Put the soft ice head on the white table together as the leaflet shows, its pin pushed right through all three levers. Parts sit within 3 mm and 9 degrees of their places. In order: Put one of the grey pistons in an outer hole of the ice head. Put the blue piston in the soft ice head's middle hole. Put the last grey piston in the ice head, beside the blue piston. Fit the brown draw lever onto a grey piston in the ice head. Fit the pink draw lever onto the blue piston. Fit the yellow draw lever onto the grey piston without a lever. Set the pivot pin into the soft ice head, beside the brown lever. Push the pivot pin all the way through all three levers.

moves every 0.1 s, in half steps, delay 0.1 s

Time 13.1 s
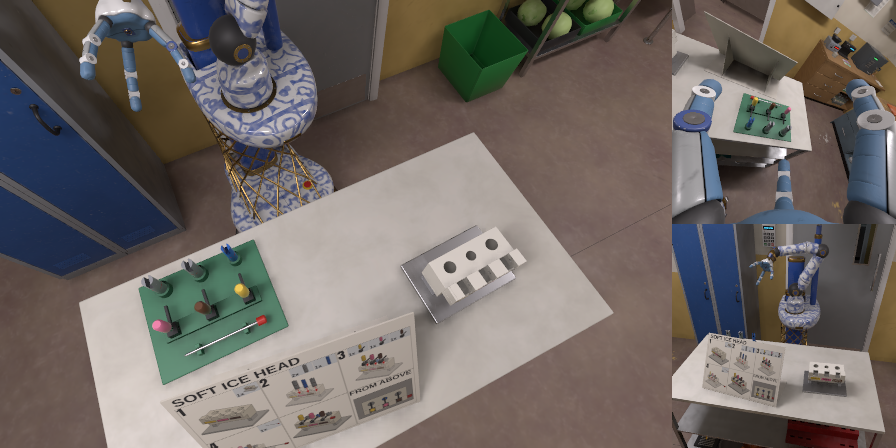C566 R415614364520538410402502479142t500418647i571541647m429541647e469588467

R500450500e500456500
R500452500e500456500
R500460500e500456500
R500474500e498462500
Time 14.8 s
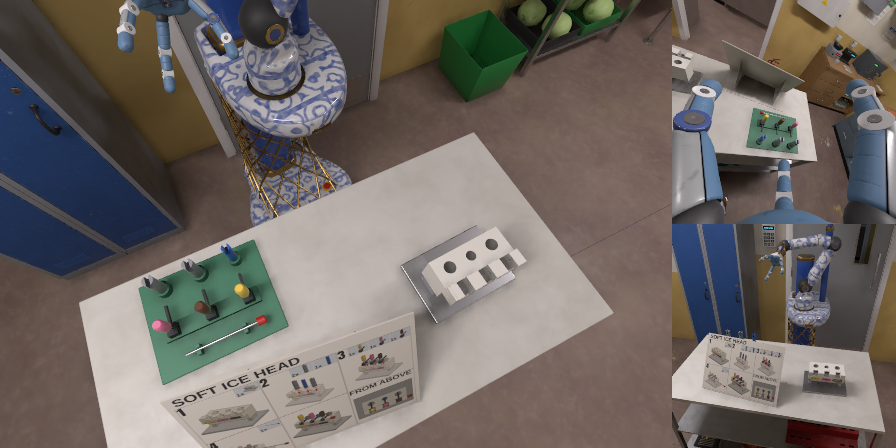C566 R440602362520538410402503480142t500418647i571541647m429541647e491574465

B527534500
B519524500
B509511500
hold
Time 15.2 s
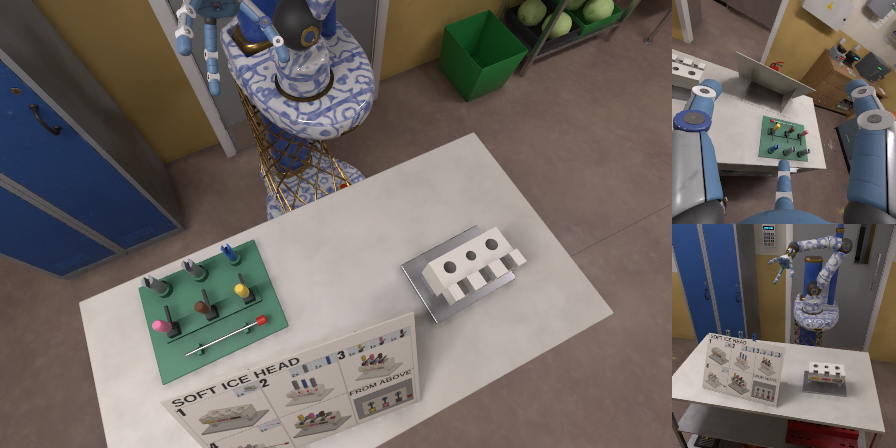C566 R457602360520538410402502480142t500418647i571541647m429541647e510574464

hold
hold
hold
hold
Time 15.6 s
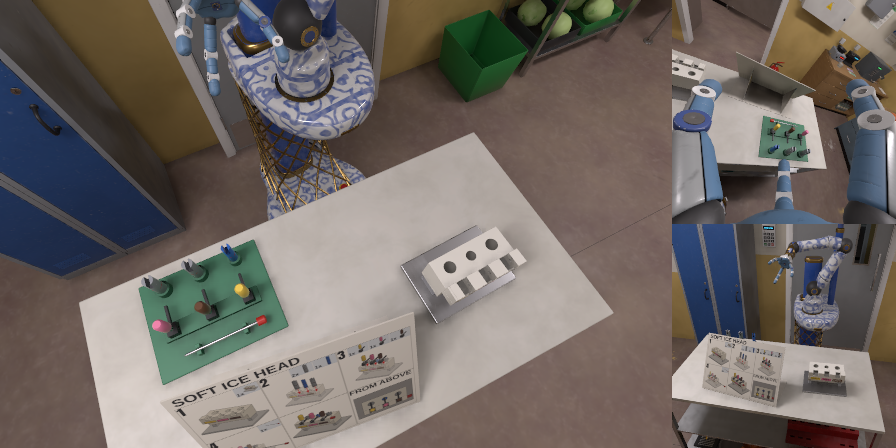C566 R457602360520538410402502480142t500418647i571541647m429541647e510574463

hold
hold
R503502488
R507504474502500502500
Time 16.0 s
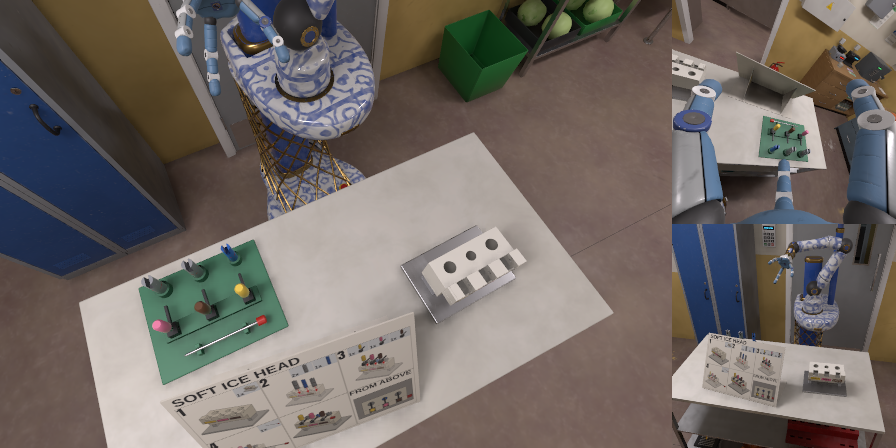C566 R457602360520538410402502480142t500418647i571541647m429541647e511574463

R514508449508500504500
R521512429514500503500
R524514411520498503500e464472455
R526512401524494503500e449466438
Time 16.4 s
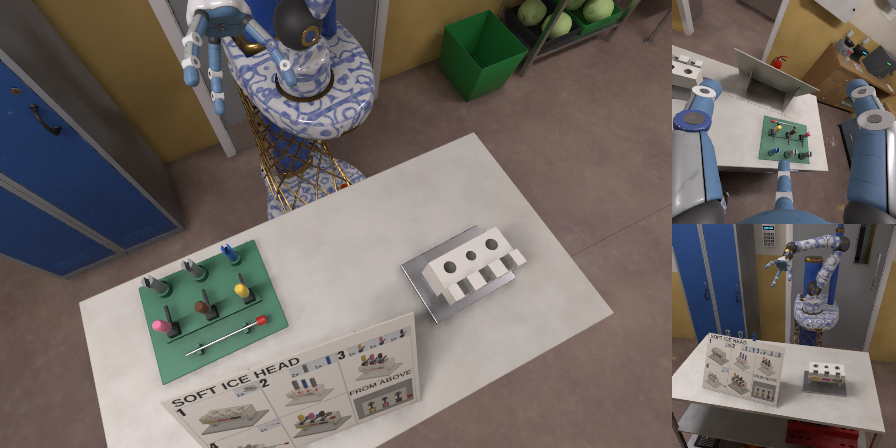C566 R460605348519546413402502479142t500418647i571541647m429541647e507571460

R528512397526490501500e431466429
R526512395528488501500e417468423
R526514395526490503500
R528514395524492505500
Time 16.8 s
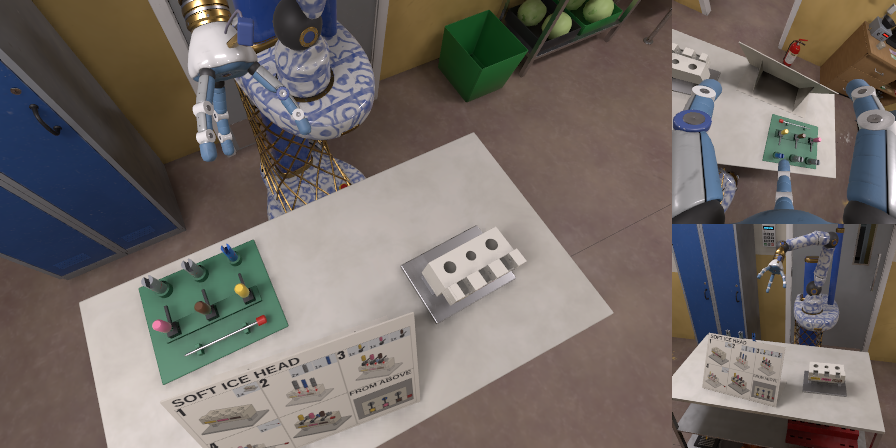C566 R466608327525563426404506473142t500418647i571541647m429541647e493564446

R528516395520494507500
R526518395514498511500
R526520395509506518500
R528524397501514522500
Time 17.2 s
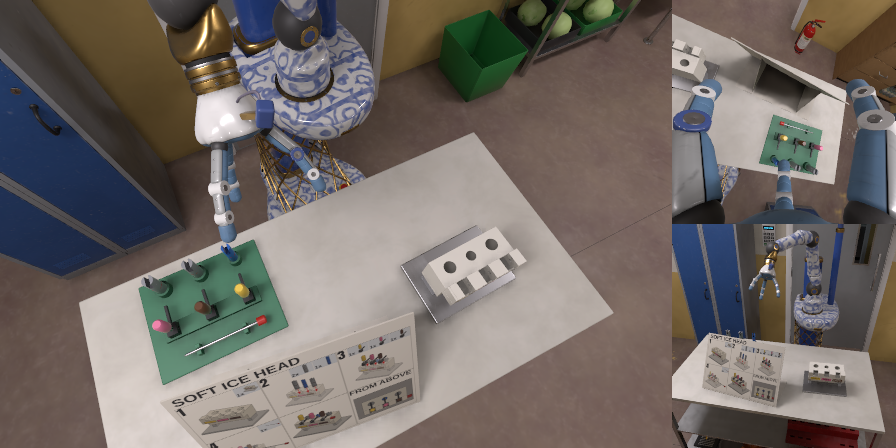C566 R472612306523575438405504470142t500418647i571541647m429541647e469563428

R530528405495518526500
R528528413493522528500
R525526419491526528500
R525528423489526526500
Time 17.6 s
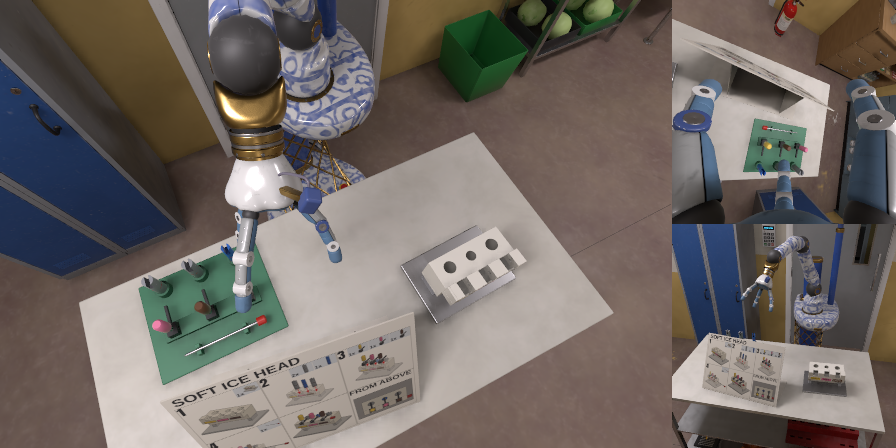C566 R477618286501577436403486483142t500418647i571541647m429541647e463569409

R525528423489526528500
R525526421491526528500
R525526419493524524500
R523524423497520520500
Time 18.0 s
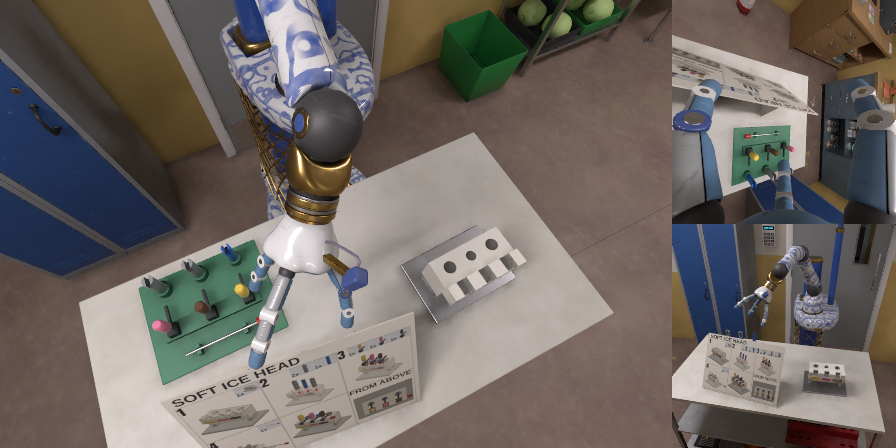C566 R481625270475572435405468501142t500418647i571541647m429541647e473577391

R516516443499512514500
R511510466498506508500
R503502486
hold
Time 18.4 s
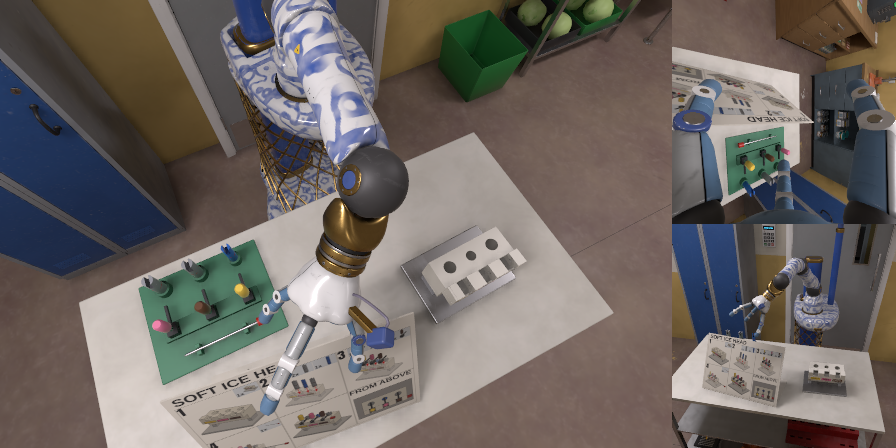C566 R484628259465569437409460508142t500418647i571541647m429541647e482590377

hold
hold
hold
R492494506t500503500i498499500m502499500
R481490515502498500500t500508500i493496500m507496500
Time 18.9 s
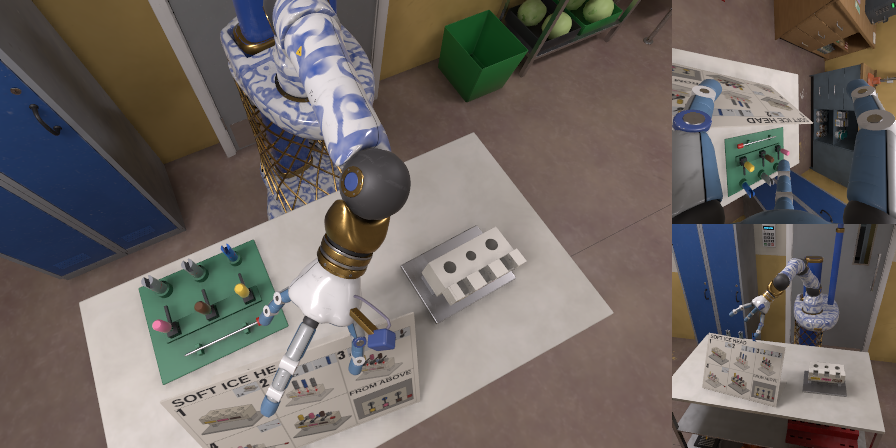C566 R484628259464569437409460508142t500418647i571541647m429541647e483591376

R461496530508492500500t500512500i490494500m510494500e459468528
R444508542512484499500t500510500i491495500m509495500
R430522553516480497500t500508500i491495500m509495500
R426534559520478497500t500506500i491495500m509495500
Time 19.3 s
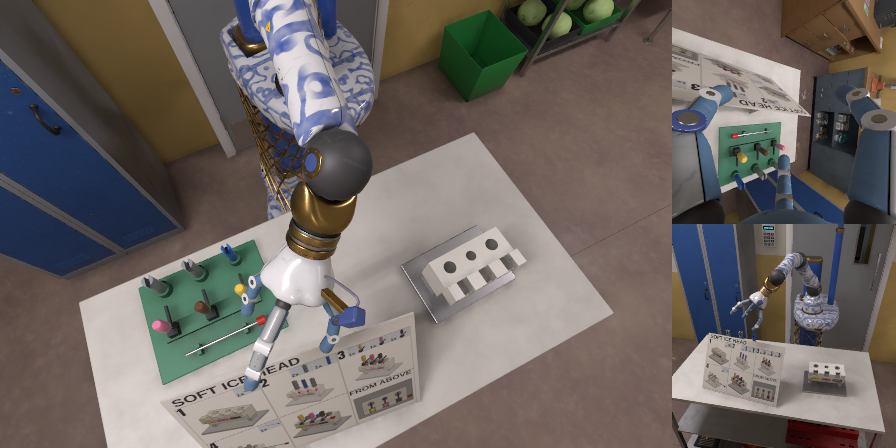C566 R475628266469572438408460499122t500431647i560535647m440535647e475584382

R424544557520476497500t500505500i491495500m509495500
R424550555520476499500t500506500i491495500m509495500
R424554555520476499500t500507500i491495500m509495500
R428556555522476497500t500508500i491494500m509494500e441496526
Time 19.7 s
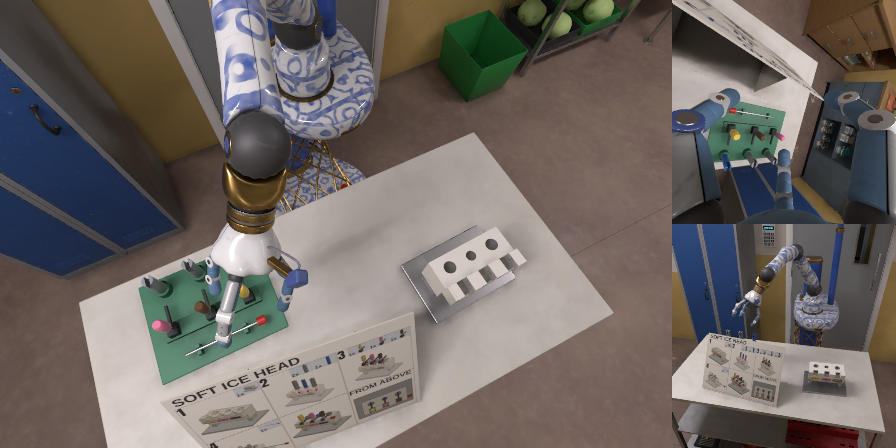C566 R459638279480580444410462478101t500439647i549528647m451528647e463577393

R428560553522478497500t500508500i490494500m510494500e439504521
R428562549520478497500t500508500i490494500m510494500
R432564547520476497500t500508500i490494500m510494500
R432566547520476499500t500508500i489494500m511494500
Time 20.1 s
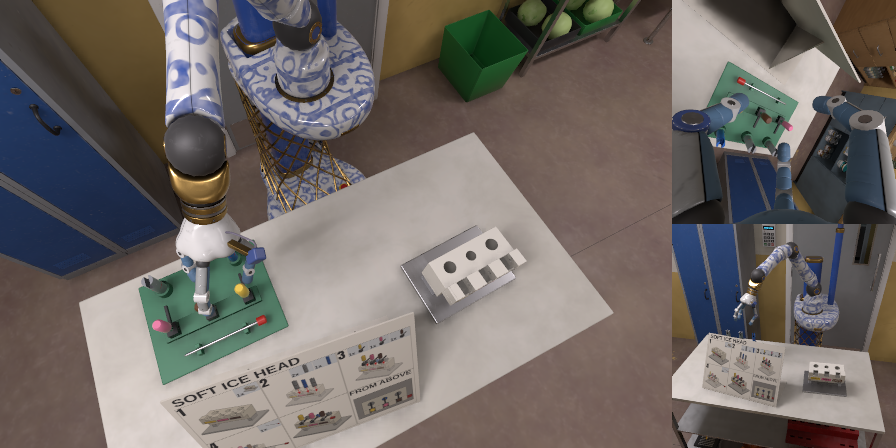C566 R445651290491588453415468458076t500449647i538521647m462521647e451577398

R434570547520476499500t500510500i489494500m511494500
R434570545520476499500t500512500i490495500m507496500
R434572543520476499500t500512499i495497499m505497499e438536497
R436572543520478499500t500513499i497498499m504498499e438540495
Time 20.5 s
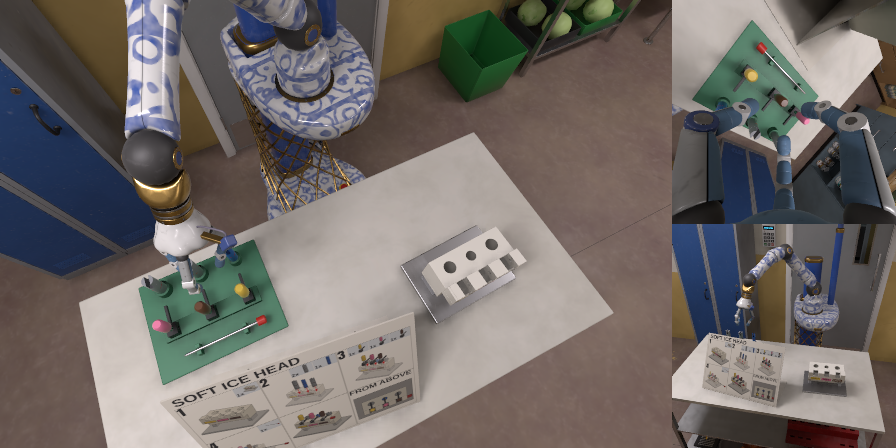C566 R431666300499593464424476439050t500462647i526515647m473515647e439581399

R434572541520478499500t500503499i494496498m507496498
R436572541520478499500t500508497i485492494m515491494
R439568537518480499500t500503500i500500501m500500501
R447558530514484499500t500505499i497498499m504498499
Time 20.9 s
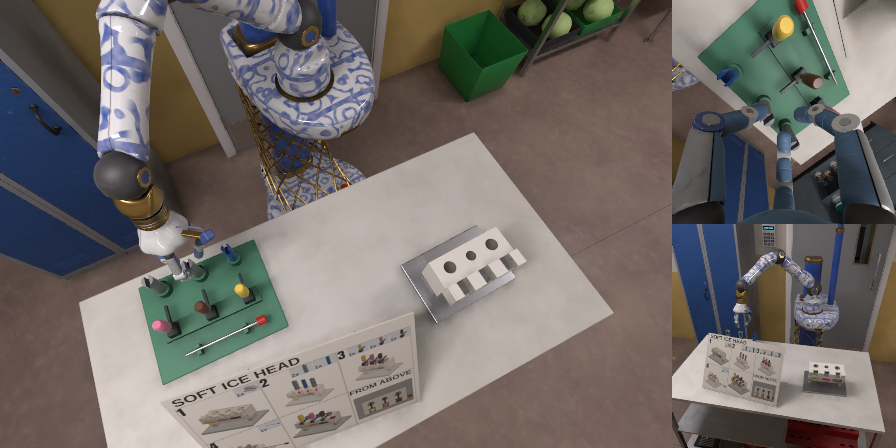C566 R418681309505597478435486425028t500472645i516509644m484509644e427590398

R461540522510490500500t500511497i491495496m510495496
R477524515506494500500t500500501i505503501m495503501
R488510508i508505503
hold
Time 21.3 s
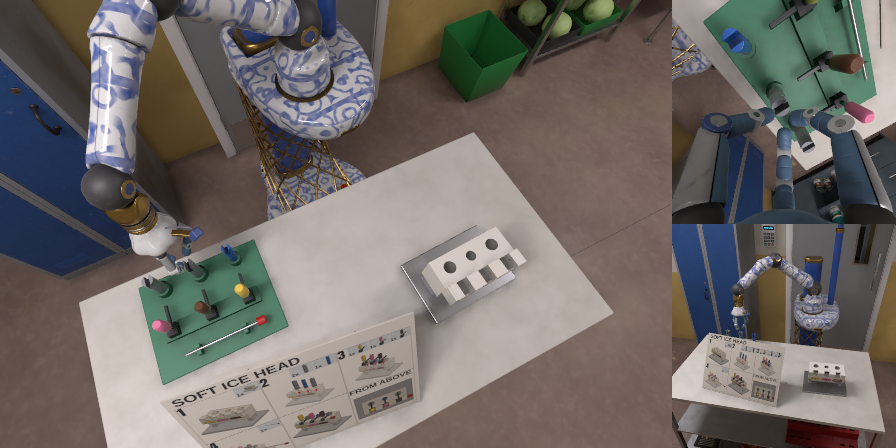C566 R410689314508598484441492420024t500477645i516509644m484509644e421596397

hold
Rm498501501
R502500500
R506508500
R510516502500498498500
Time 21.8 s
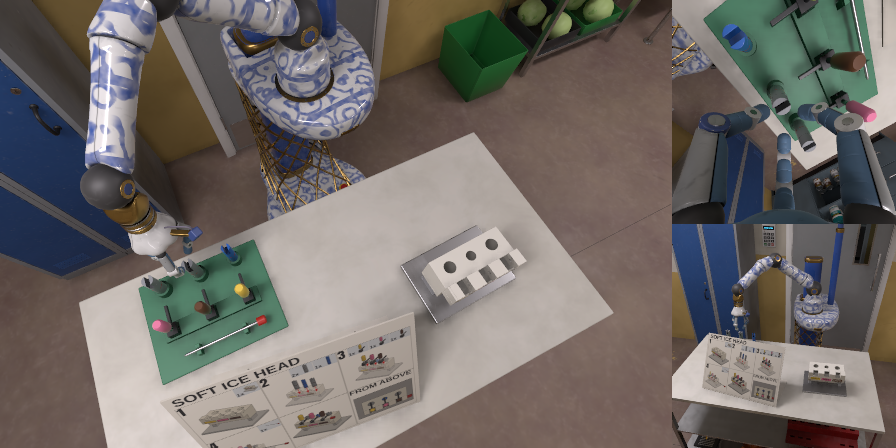C566 R410689314507598484441491420038t500473646i523513647m477514647e421596397

R510524500
R508528498
R506528498
R504522498
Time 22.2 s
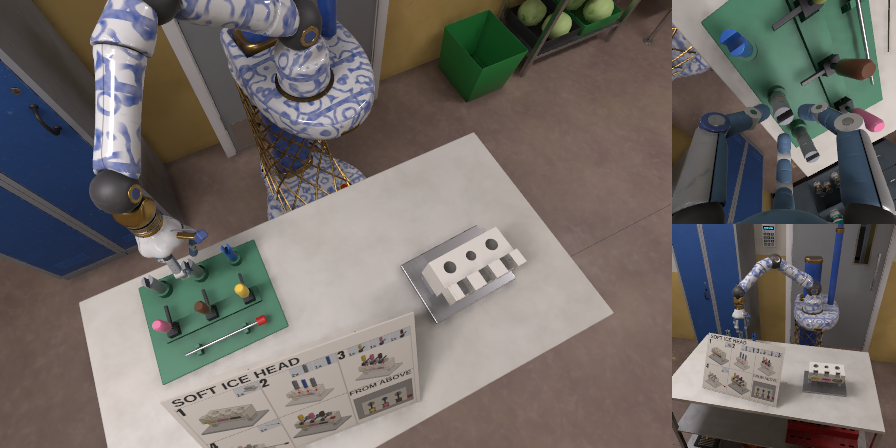C566 R412693314508598484442492419038t500473646i523514647m476514647e421598396

R502512498
hold
hold
Rt500502500i498498500m503498500
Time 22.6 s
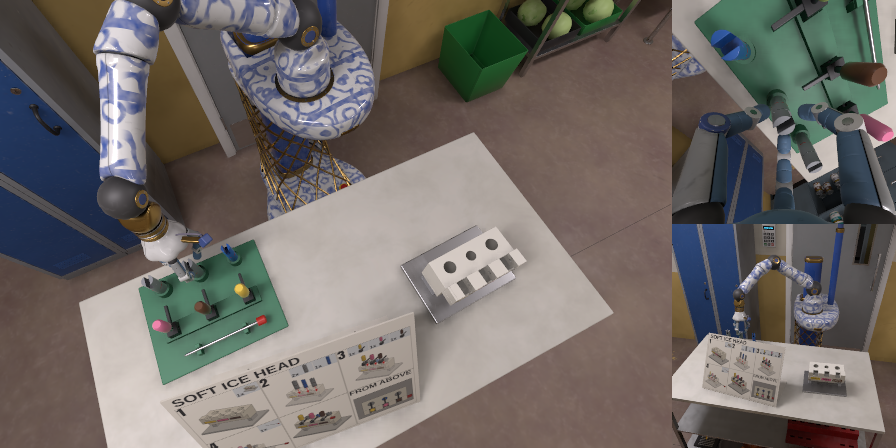C566 R413696313508598484442492419038t500473646i523514647m476514647e420599394

Rt500504500i496497500m504497500
Rt500504500m504497500
Rt500504500i496498500m505497500
Rt500504500i495498500m505498500
Rt500504500i496498500m505498500
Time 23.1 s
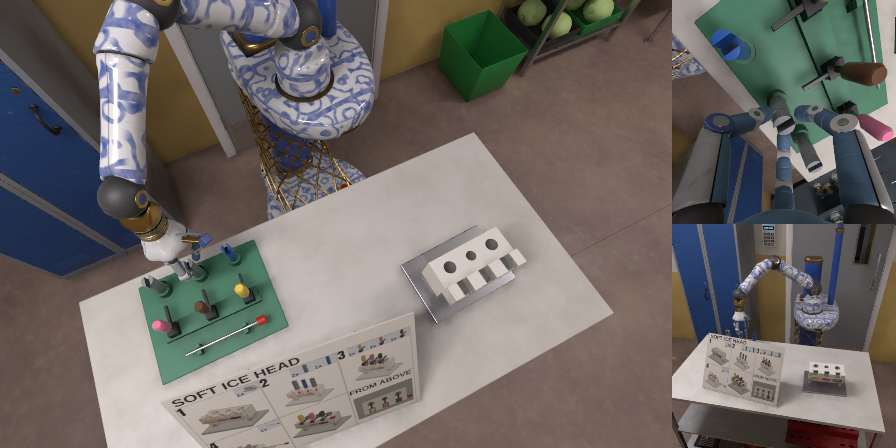C566 R413696313508598484442492419028t500478646i519511647m481511647e420599394

Rt500504500i495497500m505497500
Rt500499500i495497500m501499500
Rt500504498i494497497m506496496
Rt500512495i486492492m516491491
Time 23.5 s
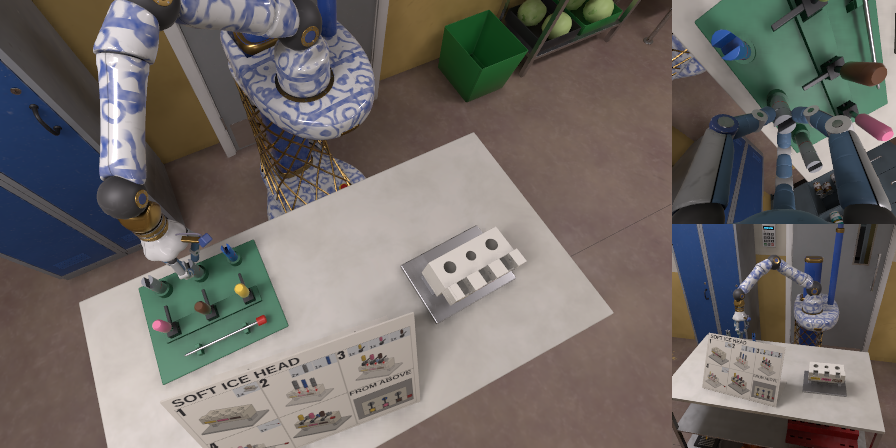C566 R412696313508598484442492419022t500480647i516509648m484510648e420599394

Rt500515493i484491489m519490489
hold
hold
R500500500t500512494i485491491m517490490
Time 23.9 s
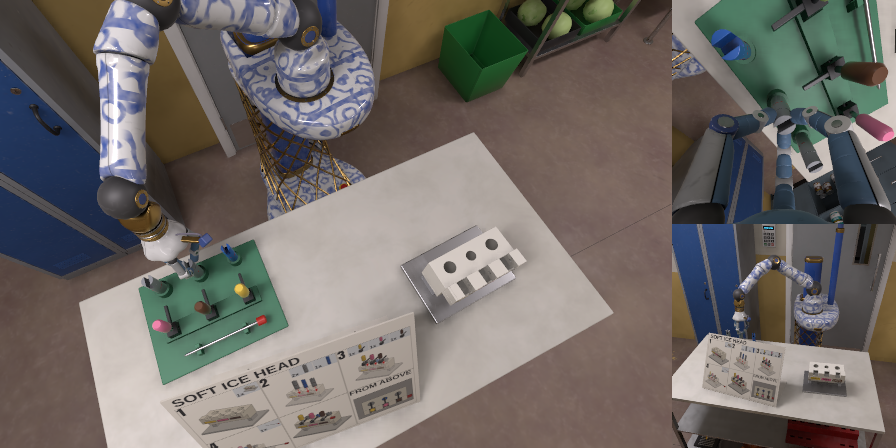C566 R412696313508598484442492419019t500482646i514508646m485509646e420599394

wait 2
R500486500
R502470500
R508454500e505482514
R520444499
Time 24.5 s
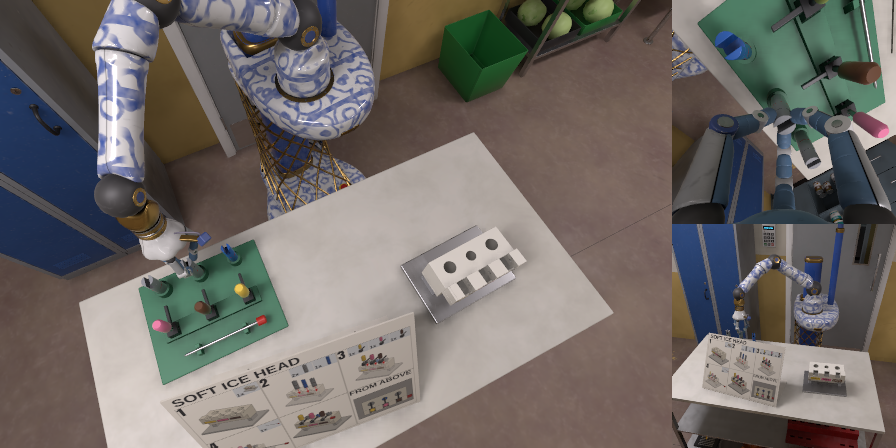C566 R413694313508598484442492419019t500482646i514508646m485509646e421598395

R546442496
R572446495t500514494i482491490m519489489
R592454494500498500500t500516492i480489488m521487487
R602460494t500518491i478488486m523486485
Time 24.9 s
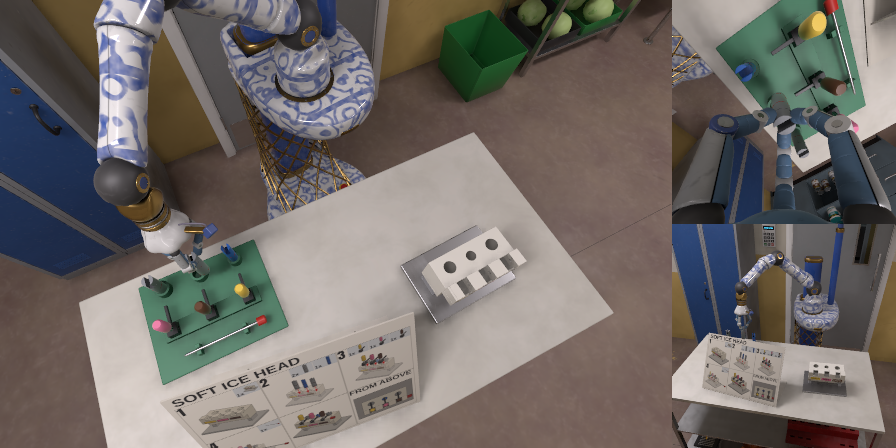C566 R422682313508598484442492419019t500482646i514508646m485509646e426591397

R610466495
R614470497e544474496
R612474497
R612474497
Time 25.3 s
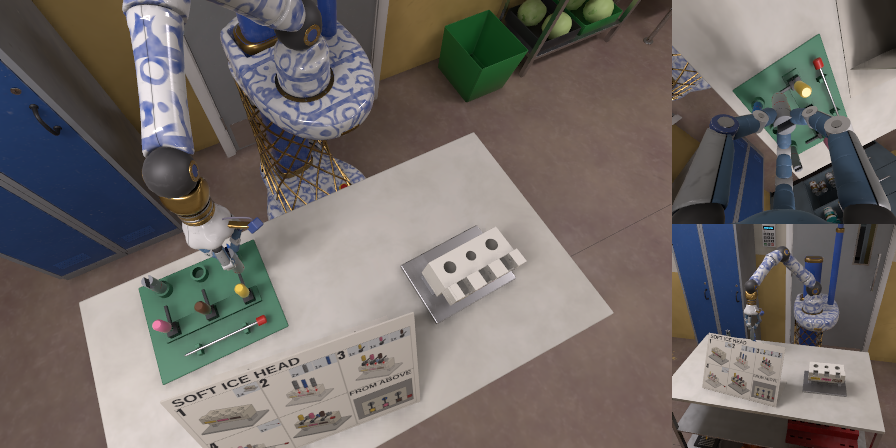C566 R444675312508598484442492419018t500482646i514508646m485509646e437584397

R614476499502498500500
R614478501
R616482503e544490488
R614482503e542494488
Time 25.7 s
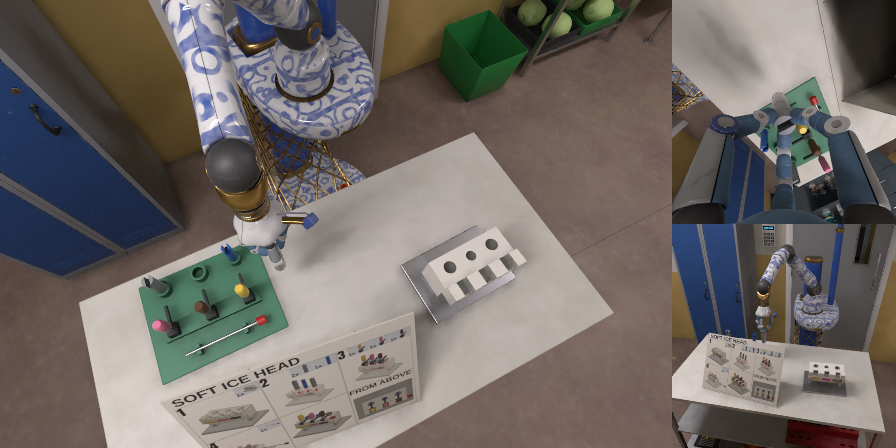C566 R468670312507599486443492418018t500482646i514508646m485509646e447580395

R614482505500498498500e543496486
R614482505e547498484
R614484507500498500500e547500482
R614486507e549504480
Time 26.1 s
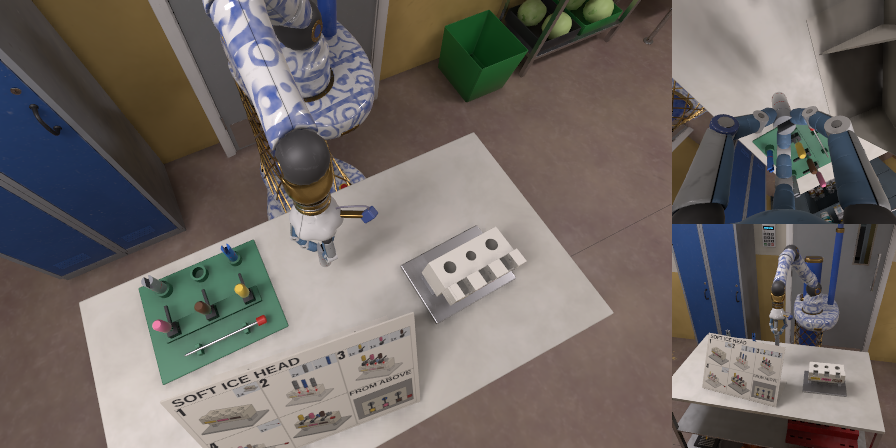C566 R493667313507599486444493418018t500482646i514508646m485509646e457579392

R614486509e551508480
R614486509e553510480
R615488511e555512478
R615488513500498500500e557516478
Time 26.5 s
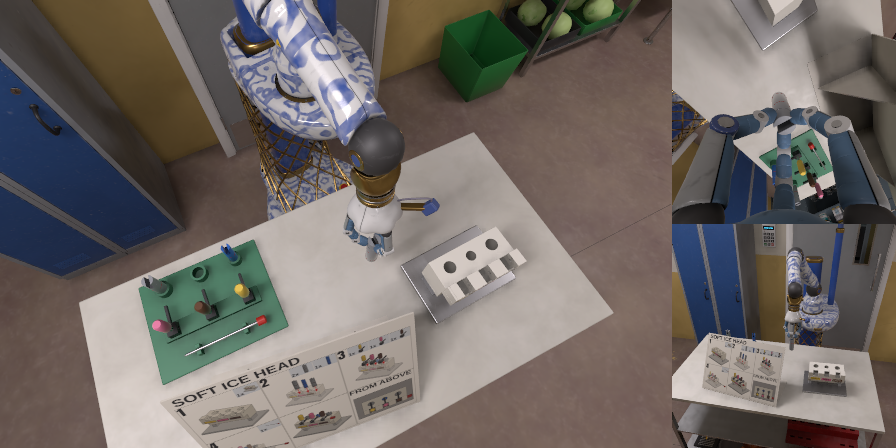C566 R517664315507599486444493417018t500482646i514508646m485509646e468580387

R615490513
R613492515
R615492515
R615494515
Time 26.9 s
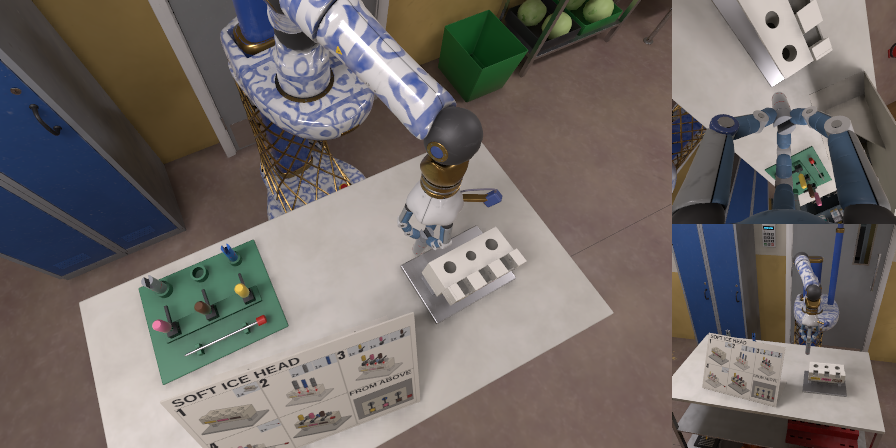C566 R541662317506599487445493417018t500482646i514508646m485509646e482585382

R615498515500498500500
R613500513e579548483
R606504510e579554485
R594508508
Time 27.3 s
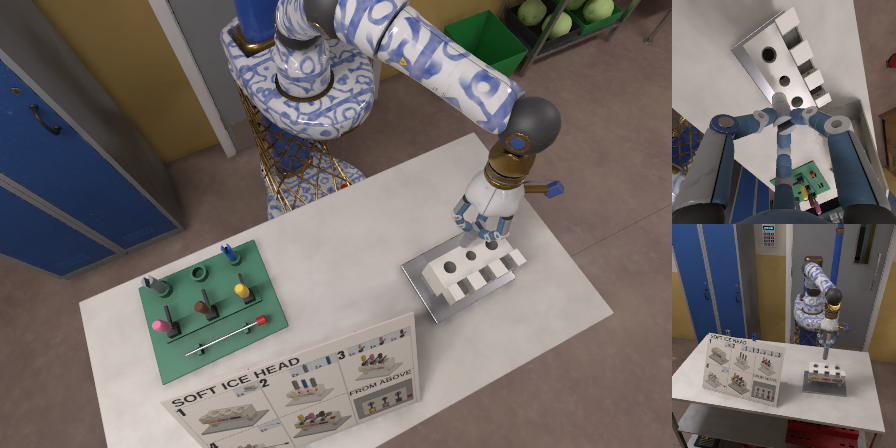C566 R565661320506599488446493416018t500482646i514508646m485509646e499593379

R568508505
R542504502
R518500499
R506500500
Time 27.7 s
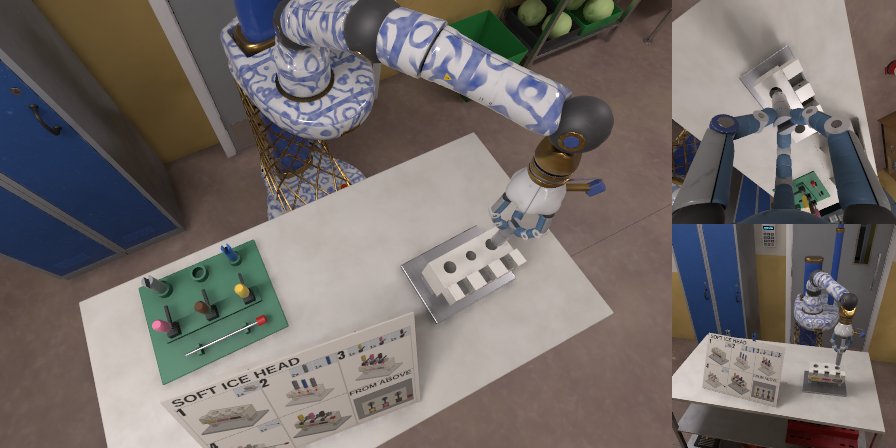C566 R581662321506599488446493416018t500482646i514508646m485509646e512603378

hold
hold
hold
hold
R492514502502496498500
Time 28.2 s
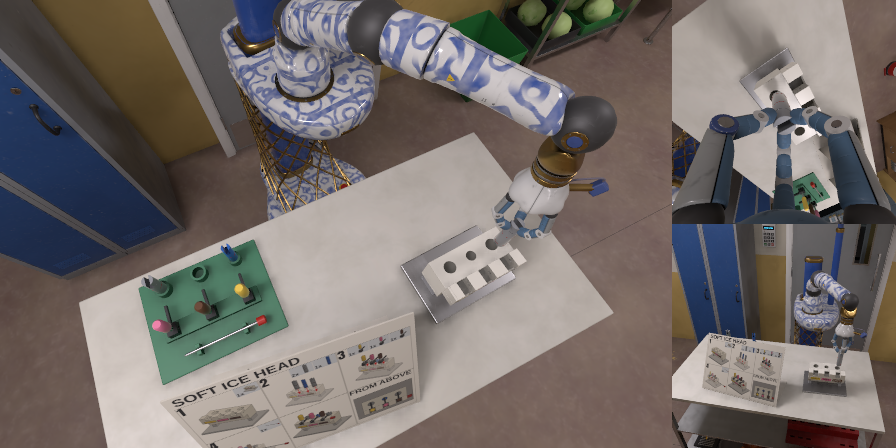C566 R582663321506599488446493416018t500482646i514508646m485509646e513603378

R486530503504494498500
R490530502504494498500
R498522500
R500522502
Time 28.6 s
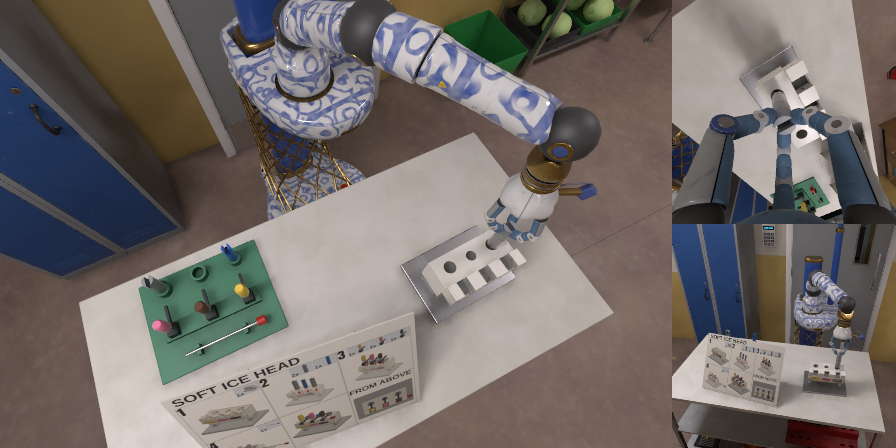C566 R580667322508599490448495414018t500482646i514508646m485509646e510602377

R498526500
R500534500
R500550500
R502562498t499517491i479489487
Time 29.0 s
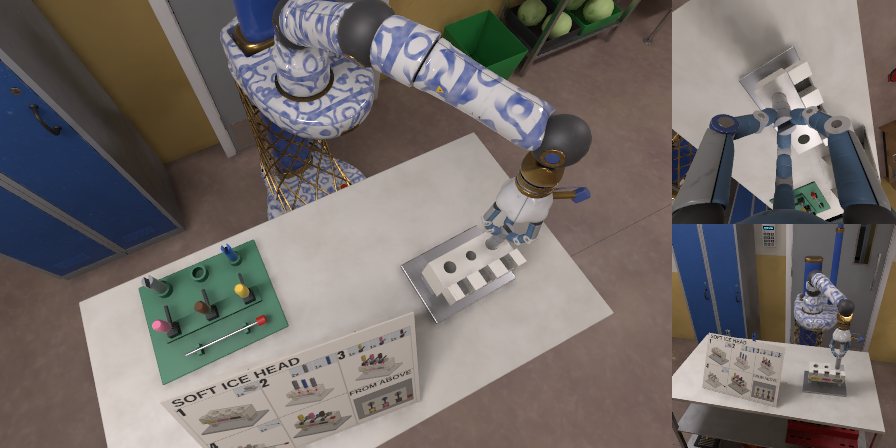C566 R580671322509599489449495414018t500482645i513508645m485509646e510603376

R500566498
R500566500
R500560500
R500548500e499520488
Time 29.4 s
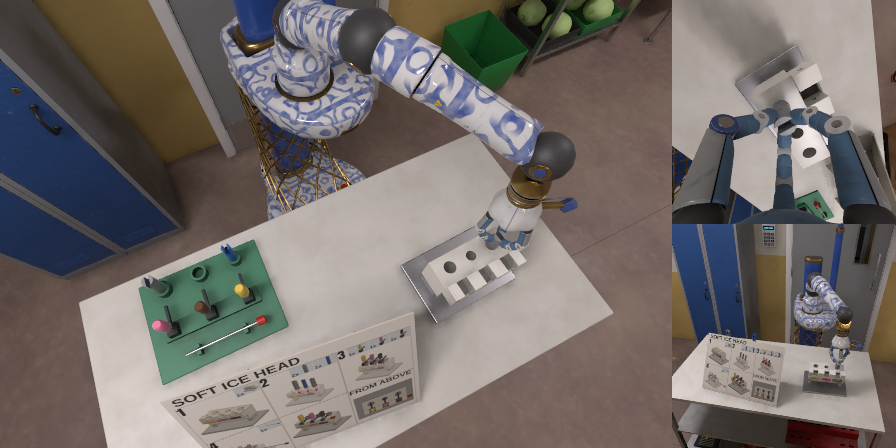C566 R580681322509599489449495414018t500483645i514508645m485509646e510605374

R500536500
R500528500
Rt499513494i484491491m517488490
R502512500t500504498i494497497m506496497
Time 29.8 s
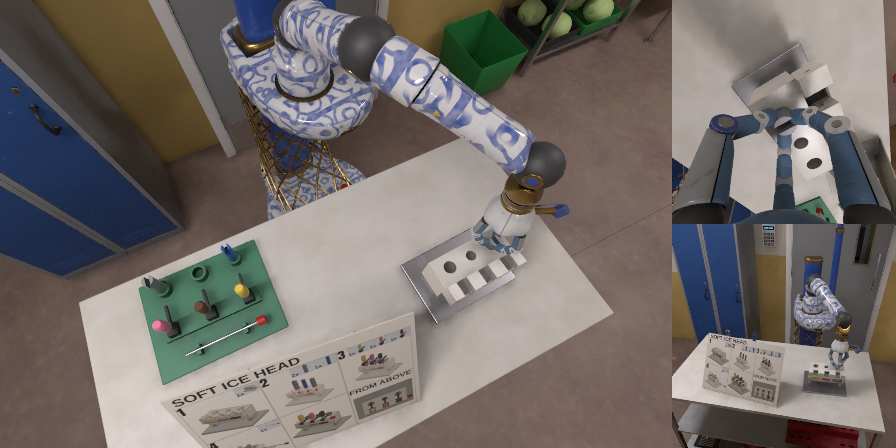C566 R580687322509599489448495414018t500483645i514508645m485509646e510608373

R502506500t500499500i500500501m499500500
R502500500t500499500i501500500m499500500
R500494500t500498500i501501500m499501500
Rt500498500i502501500m499501500
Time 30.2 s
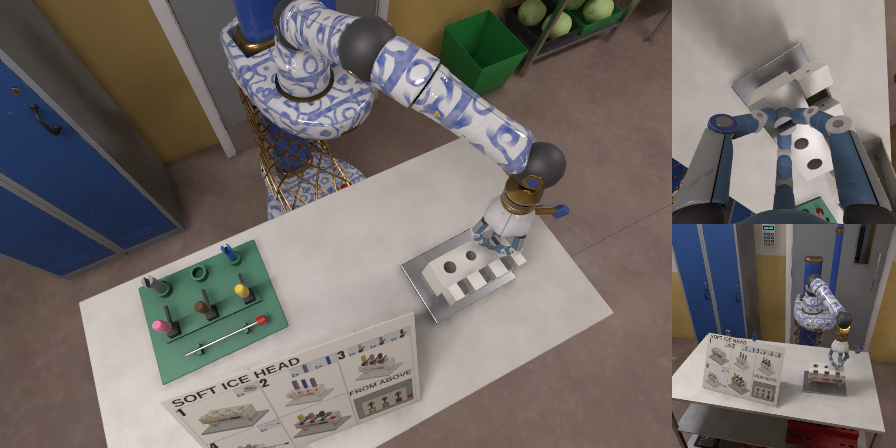C566 R580687322508599490448495414021t500481645i515509646m483510646e510608373

Rt500494500i506503500m495503500
R500498500t500494501i508504500m494503500
Ri506503500
R500498500
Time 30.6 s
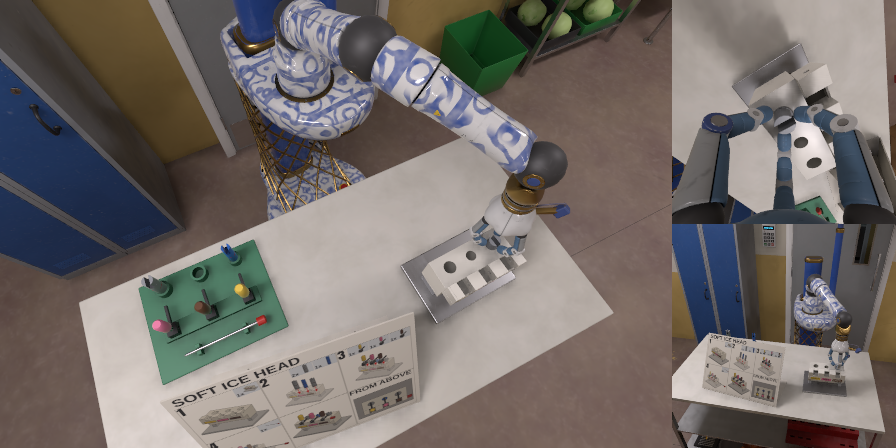C566 R580686322508599490448496414032t500475646i520512646m479512646e510607373

R500486500
R496474502t500501500i499499500m501499500
R484466503t500503499i496498499m504497499
R466464501t500501500i499500500m501499500
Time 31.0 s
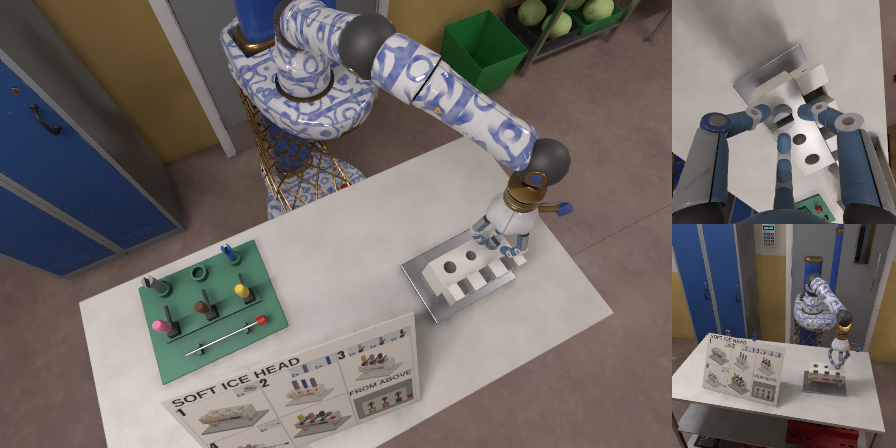C566 R580683322508599490449495414037t500474646i523513646m477513646e509606374

R440468499t500503499i497498499m504498499
R414478498500502500500t500499501i501500501m499501501
R396488496e418448509
R388492497500502500500i501501501e414452512
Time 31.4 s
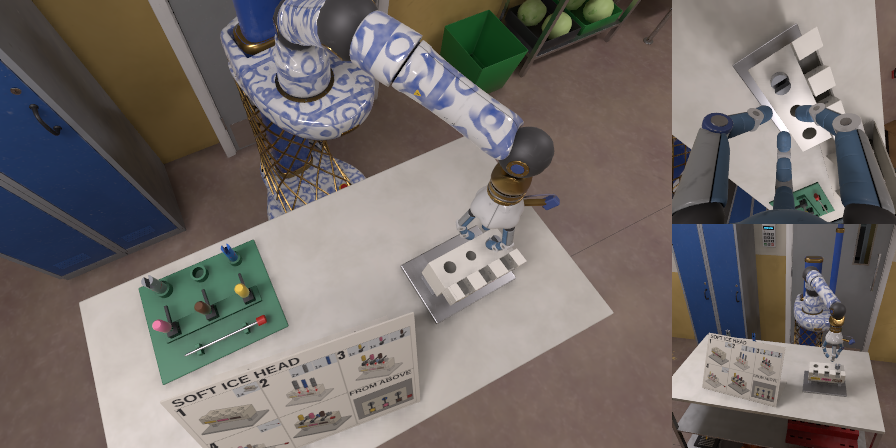C566 R568677322508599489448495415031t500476646i520512646m480512646e499597376

R386496499e419456517
R384500499500502502500e425462523
R386502499
R386504499500502500500
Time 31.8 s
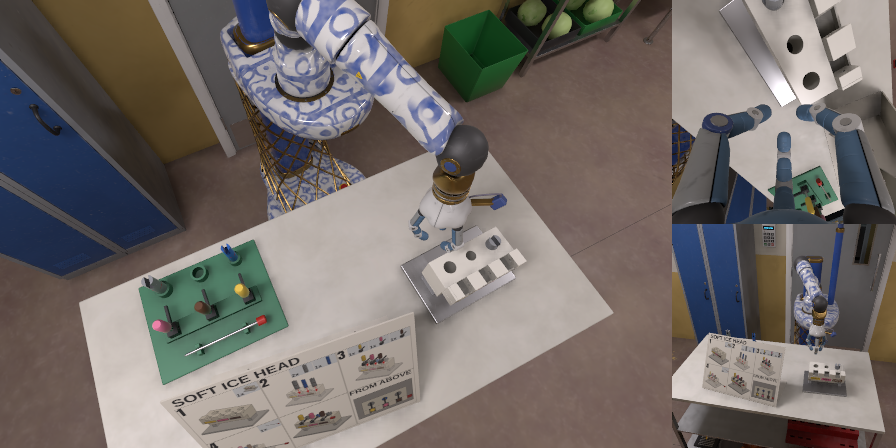C566 R544676322508599488447494415034t500475647i522512647m478513647e482587380

R386504499
R386504499
R386506501500502502500e441484528
R386508501
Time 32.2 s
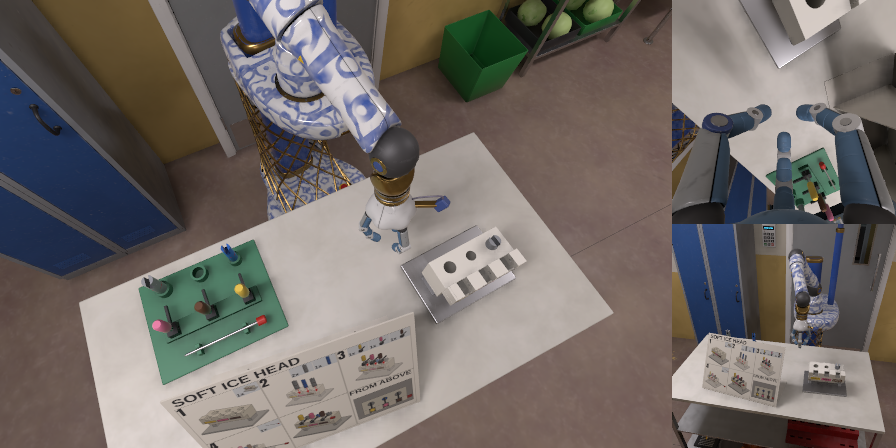C566 R520677322509599487446494416034t500475647i521512647m478513647e468581387

R386508501500502500500
R386510503500502500500
R386510503
R386510503500502502500e449500524
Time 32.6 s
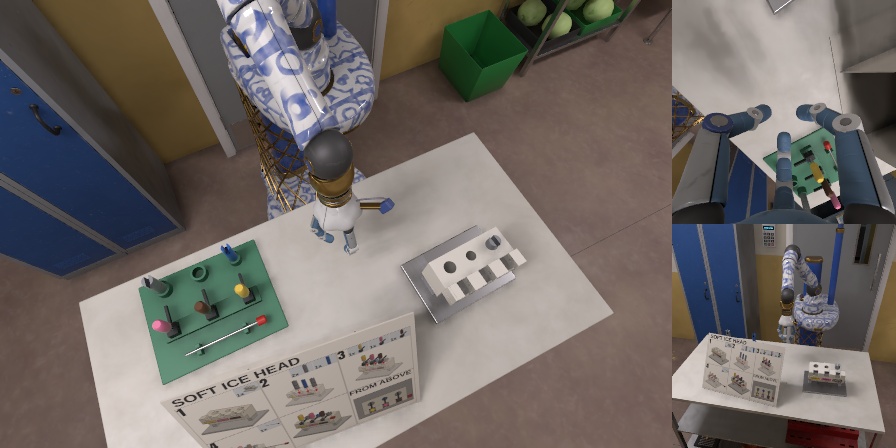C566 R496679322509599486445493417034t500475647i521512647m478513647e457578393

R386512503
R386512503500502500500
R388514505
R388514505498502500500
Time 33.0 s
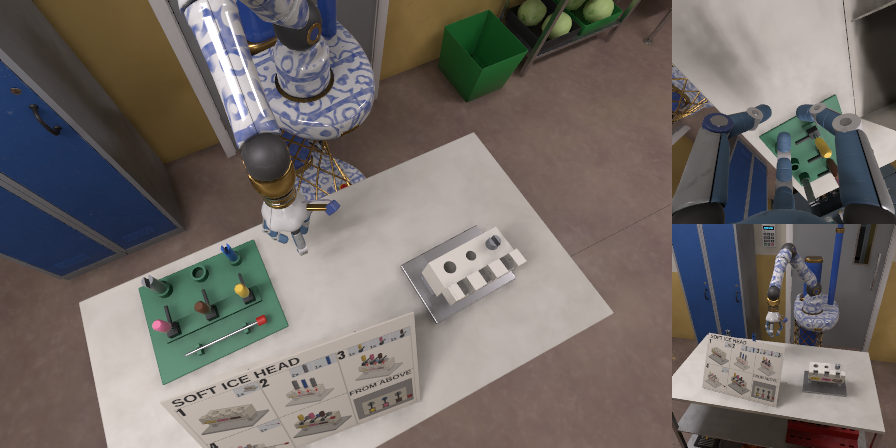C566 R472681323509599486444493418034t500475647i521512647m478513647e446578398

R386514503e449514518
R388514503500502502500e447520516
R394516504500502502500
R408516504
